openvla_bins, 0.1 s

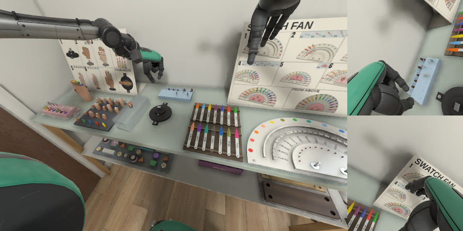R 214 -177 349, 10 69 71, 40 -68 61, 96, tips 15 -12 123, 21 106 124, 4 106 125, -13 107 122, -28 104 102. L -71 -152 518, 4 55 84, -77 55 -32, 5, tips 15 -33 125, 15 -61 126, 7 -43 74, -10 -41 66, -22 -39 59. Camera 403, -10 -69 -71

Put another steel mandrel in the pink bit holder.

128 128 128 128 128 128 255 128 128 128 128 128 128 128 128 128 128 128 128 128 128 128 144 127 137 129 133 134 13 128 128 128 128 128 128 128 128 128 128 128 128 128 128 128
